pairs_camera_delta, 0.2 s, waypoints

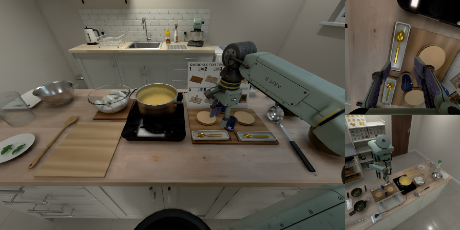R 193 14 524, 0 76 65, -23 -63 74, 56. Base. Head 0 40. Camera 457, 0 -76 -64

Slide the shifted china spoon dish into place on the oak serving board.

position x=-30 y=+7 z=-13 rotation rx=+0.0 ry=+6.1 rz=+5.4 | base forward=+0 left=+0 turn_left=+0.0
